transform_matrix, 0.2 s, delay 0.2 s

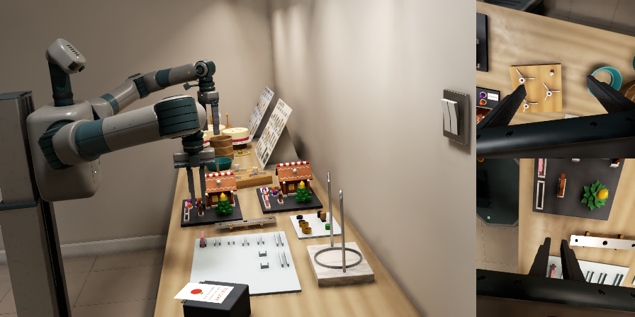R 456 -151 108, 0 0 -100, 100 -8 0, 21. L 553 451 226, 0 0 -100, -28 96 0, 128. Base. Camera 410 -1873 643, 10 97 -23, 99 -13 -8
right matrix: 0.081 0.997 -0.003 0.456 0.997 -0.081 0.004 -0.151 0.004 -0.003 -1.000 0.108; gripper: 0.021
left matrix: -0.961 -0.278 -0.002 0.553 -0.278 0.961 -0.004 0.451 0.003 -0.004 -1.000 0.226; gripper: 0.128
base: 0.000 0.000 0.000

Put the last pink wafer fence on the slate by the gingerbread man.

right matrix: 0.100 0.995 0.004 0.455 0.995 -0.100 -0.001 -0.257 -0.001 0.004 -1.000 0.088
left matrix: -0.961 -0.278 -0.002 0.553 -0.278 0.961 -0.003 0.450 0.003 -0.002 -1.000 0.226
